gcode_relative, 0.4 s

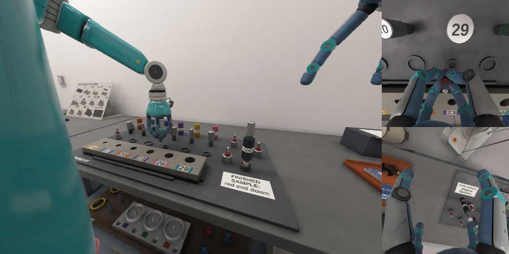R 417 45 1094, 0 0 -100, 0 100 0, 126, tips 0 -73 123, 72 0 123, 0 72 123, -72 0 123. L 334 481 909, -1 -1 -100, 97 -26 -1, 8, tips 0 10 122, 10 0 121, 0 -11 122, -11 0 122. Base. Head 50 18. Camera 137 71 1080, 61 73 -30, 77 -64 0

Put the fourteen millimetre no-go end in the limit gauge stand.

T2 G91 G1 X-72.5 Y52.6 Z20.0 A0.0 B0.0 C0.0 S0.0
T2 M100 (thumb) 0.0 2.1 2.1
T2 M100 (index) 3.1 0.0 2.3
T2 M100 (middle) 0.0 -2.1 3.1
T2 M100 (ring) -2.1 0.0 2.0
